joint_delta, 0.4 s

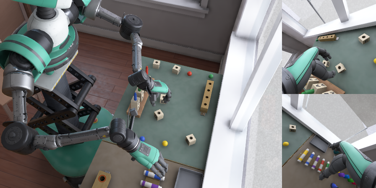R joints 63 63 -47 93 60 -68 24, 602 -358 192, 0 -1 -100, 100 0 0, 96, tips 15 -12 123, 21 106 124, 4 106 125, -13 107 122, -28 104 102. L joints 79 7 -81 80 35 -105 108, 553 -14 114, 1 -1 -100, -73 -68 0, 46, tips 15 -17 125, 23 -77 125, 6 -77 126, -10 -40 66, -21 -40 59. Torso joints 225. Base. Camera 708 -805 1157, -19 60 -78, 95 31 1

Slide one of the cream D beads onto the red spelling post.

R500501501500501500500500t500500500 L470460478418480533523501t500500500i500500500r500499499l499500499 B500500500
